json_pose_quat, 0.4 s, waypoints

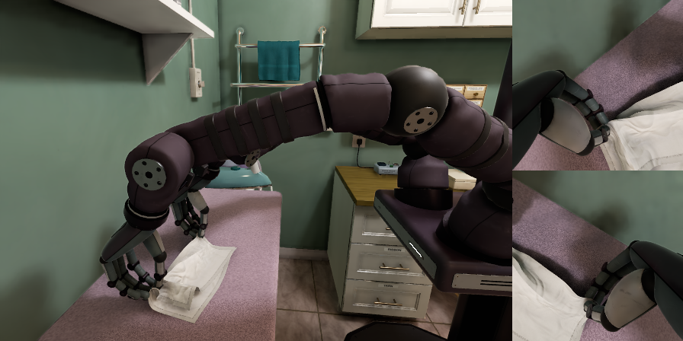R 733 162 922, -20 11 -97, 97 -12 -21, 0, tips 15 29 139, 20 44 139, 5 41 140, -12 42 136, -27 45 121. L 756 342 921, -23 -6 -97, -97 12 22, 0, tips 16 -37 138, 20 -51 141, 4 -51 141, -13 -44 136, -28 -46 121. Camera 538 745 1264, 8 -95 -29, -100 -8 1
{"right": {"position": [0.733, 0.162, 0.922], "rotation": [0.107, -0.747, -0.655, 0.039], "gripper": 0.000, "thumb": [0.015, 0.029, 0.139], "index": [0.020, 0.044, 0.139], "middle": [0.005, 0.041, 0.140], "ring": [-0.012, 0.042, 0.136], "little": [-0.027, 0.045, 0.121]}, "left": {"position": [0.756, 0.342, 0.921], "rotation": [0.106, 0.660, -0.742, -0.056], "gripper": 0.000, "thumb": [0.016, -0.037, 0.138], "index": [0.020, -0.051, 0.141], "middle": [0.004, -0.051, 0.141], "ring": [-0.013, -0.044, 0.136], "little": [-0.028, -0.046, 0.121]}}

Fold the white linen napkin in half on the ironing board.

{"right": {"position": [0.755, 0.160, 0.908], "rotation": [0.119, -0.746, -0.653, 0.050], "thumb": [0.017, 0.046, 0.134], "index": [0.019, 0.035, 0.136], "middle": [0.005, 0.036, 0.137], "ring": [-0.012, 0.043, 0.136]}, "left": {"position": [0.778, 0.339, 0.908], "rotation": [0.117, 0.659, -0.740, -0.069], "thumb": [0.017, -0.054, 0.132], "index": [0.019, -0.038, 0.135], "middle": [0.004, -0.045, 0.138]}}
